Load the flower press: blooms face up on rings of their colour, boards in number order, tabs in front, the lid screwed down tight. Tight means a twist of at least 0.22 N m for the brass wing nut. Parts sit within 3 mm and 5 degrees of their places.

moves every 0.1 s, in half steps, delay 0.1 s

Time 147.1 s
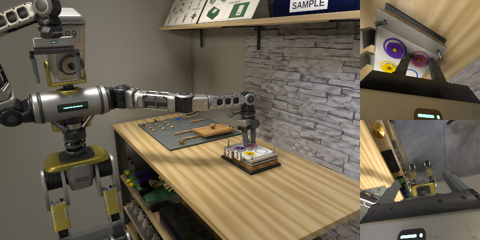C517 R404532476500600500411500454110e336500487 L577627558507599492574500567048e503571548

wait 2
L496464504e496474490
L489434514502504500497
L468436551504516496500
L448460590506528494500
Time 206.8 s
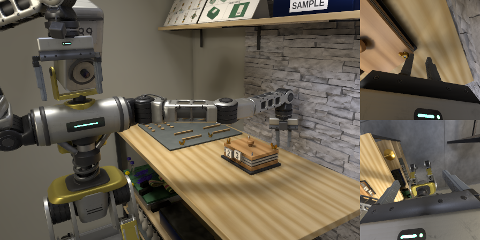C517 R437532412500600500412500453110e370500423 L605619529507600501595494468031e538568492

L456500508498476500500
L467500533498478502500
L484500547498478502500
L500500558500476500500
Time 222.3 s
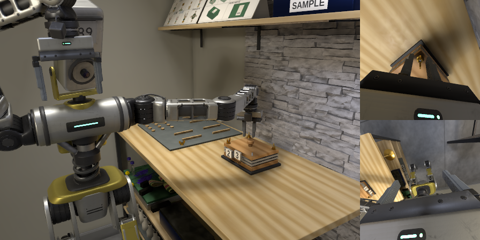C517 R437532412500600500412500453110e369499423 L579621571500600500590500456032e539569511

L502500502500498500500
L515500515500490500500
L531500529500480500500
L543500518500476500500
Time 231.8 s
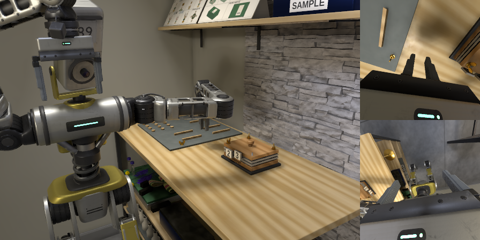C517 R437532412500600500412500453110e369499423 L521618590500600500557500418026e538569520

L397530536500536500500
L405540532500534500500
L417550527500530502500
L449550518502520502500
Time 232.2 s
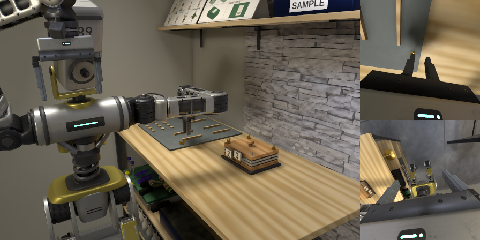C517 R437532412500600500412500453110e369499423 L501627597500600499536499407026e534567534

L478542509
L496524502
hold
L502500500
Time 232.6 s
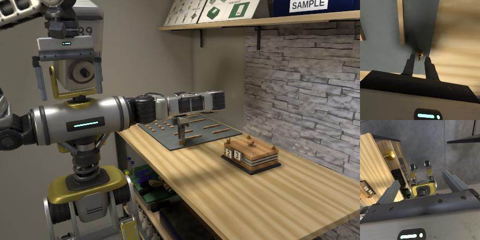C517 R437532412500600500412500453110e369499423 L498632598500600500532500405026e533567536

hold
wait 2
L500520500
L500536500
L500530500
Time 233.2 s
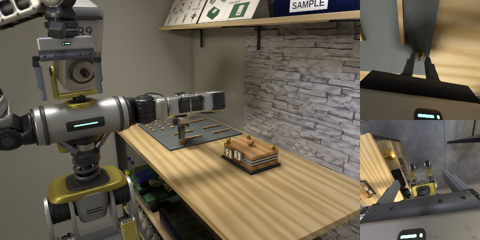C517 R437532412500600500412500453110e369499423 L498635598500600500532500405026e533567537

L500514500
hold
hold
L500500500500500500474
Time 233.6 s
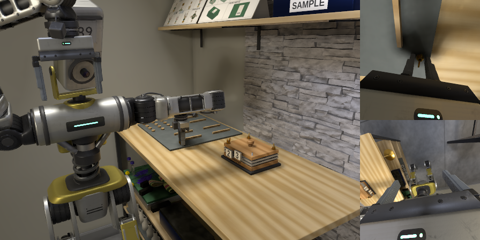C517 R437532412500600500412500453110e369499423 L498638598500600500532500405026e533567537

hold
hold
hold
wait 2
L504466498
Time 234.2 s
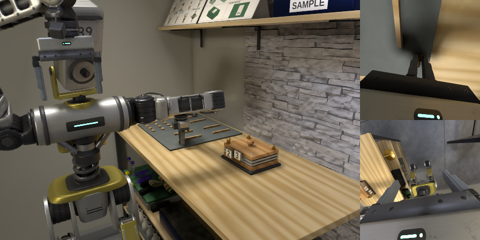C517 R437532412500600500412500453110e369499423 L498638598500600500532500405012e533567537

L510432490
L531424467500496500500
L554436444498490500500
L569448431498488500500
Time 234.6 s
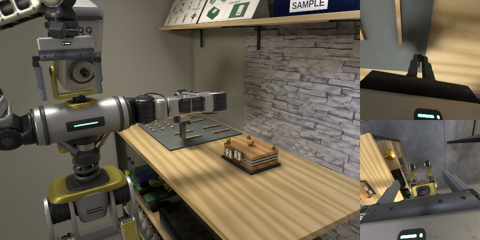C517 R437532412500600500412500453110e369499423 L503625593500600500534500406012e537568527

L573458425498488500500
L575462423500488500500
L575462425500488500500
L575462425498490498500
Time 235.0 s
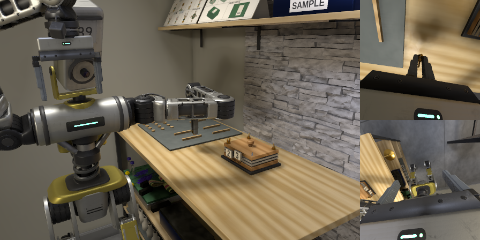C517 R437532412500600500412500453110e369499423 L518616577499600501543501410012e539569506

L575464423498488498500e493486416
Re498498498 L575470423498488500500e486466412
L577476423500488500500e480460415
L579484423500488500500
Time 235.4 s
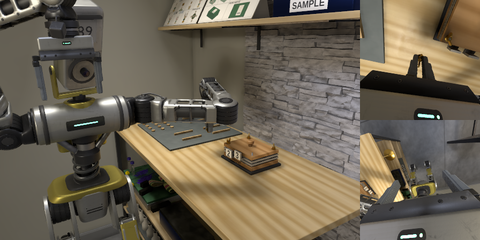C517 R437532412500600500411500453110e369499423 L535609561500600500550500413012e536564487

L581492421500488500500
L581498421500488498500
L579502419500486498500
L579502419498486500500
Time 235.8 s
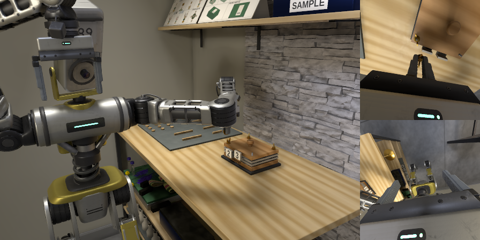C517 R437532412500600500412500453110e370500423 L552607544500600500558500418012e531564474

L579504421498488500500
L577512425500488498500
L569520431500488498500
L544526454
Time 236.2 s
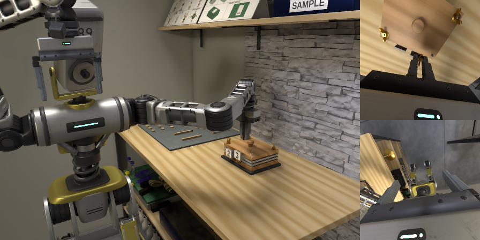C517 R437532412500600500412500453110e370500423 L568609527500600500565500424012e528565468

L519526481
L504516498
L500506500500498500500
hold
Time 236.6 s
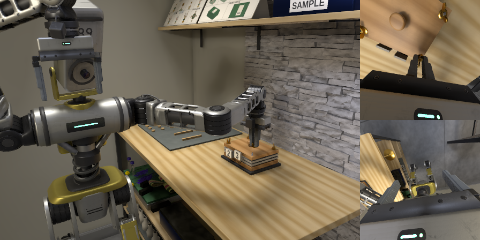C517 R437532412500600500412500453110e370500423 L573613523500600500567500425012e528567467

L500500500500500500500
hold
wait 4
L492506494
L484514491
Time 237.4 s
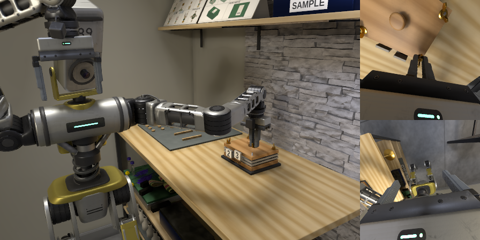C517 R437532412500600500412500453110e370500423 L572614523500600500567500426012e527567467

L486518491
L492516494
L498514496
L500514498
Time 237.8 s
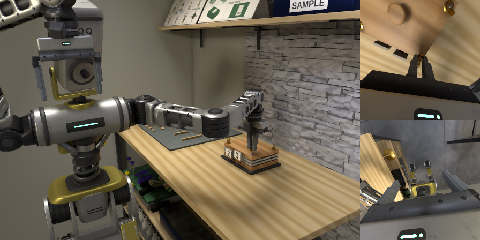C517 R437532412500600500412500453110e370500423 L570617521500600500567500426012e526569465

L500512500
L500510500
L500508500
hold
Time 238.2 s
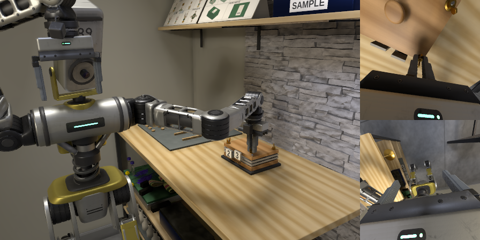C517 R437532412500600500412500453110e370500423 L570619521501600500567499426012e526570464

hold
hold
hold
hold
L500504500
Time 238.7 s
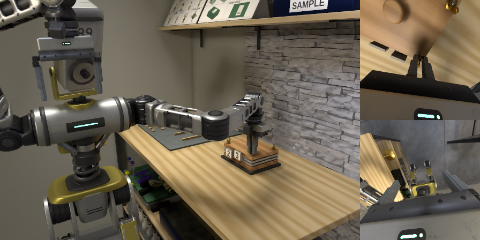C517 R437532412500600500412500453110e370500423 L570620521500600500567500426012e526570464

L500508500500508500500
L498508502500546500500
L498504502500588500500
L498500502500610500500
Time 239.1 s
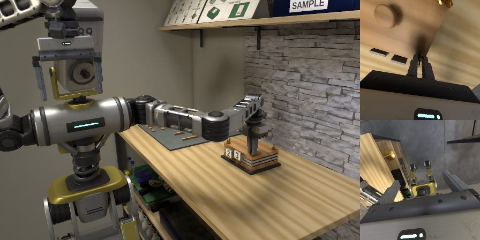C517 R437532412500600500412500453110e370500423 L570621521500600500540500408012e526571465

L498500502500606500520
L498500502500568500500
L498500502500526500500
L500500500
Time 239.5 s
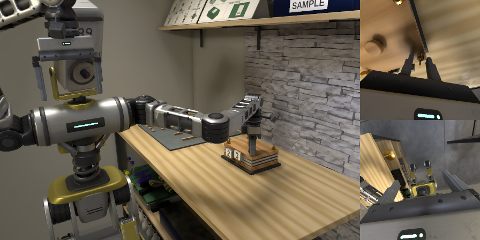C517 R437532412500600500412500453110e370500423 L570621521500600500490500401032e526572465

L504500498500498500500
L524500489500490500500
L539500480500482500500e504488506
L533500467500478500500
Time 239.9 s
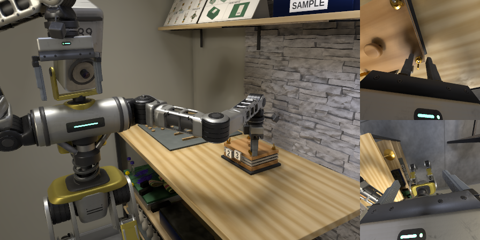C517 R437532412500600500412500453110e369499423 L574621519500600500496500400032e526571466

L512500457500476500500
L486500461500476500500
L467498471500478500500
L455498488500478500500
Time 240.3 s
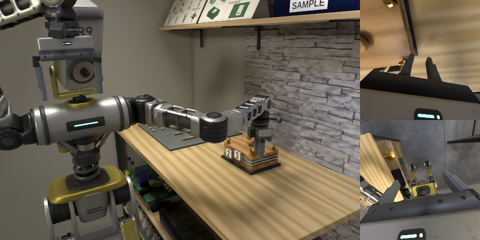C517 R437532412500600500412500453110e369499423 L573621512500600500513500401032e522571460

L452498502498476500500
L465500523500476500500
L486500541500476500500
L512500546500476502500
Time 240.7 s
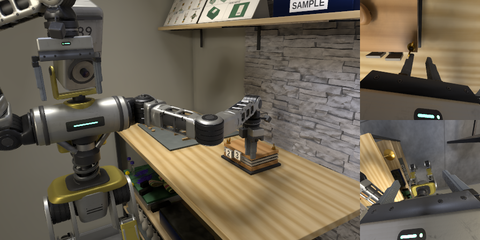C517 R437532412500600500411500453110e369499423 L566620515501600500530500405031e521571459

L534498539500476502500
L549498526500478500500
L553500514502478498500
L546500490500478498500
